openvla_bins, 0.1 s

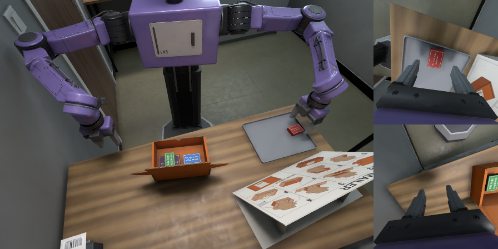R -289 66 709, 5 57 82, 99 -13 3, 50. L 472 -7 789, 4 57 82, 36 76 -55, 77. Base. Camera 1579, -5 -57 -82

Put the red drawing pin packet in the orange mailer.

128 128 128 128 128 128 136 128 128 128 128 128 128 208 128 128 128
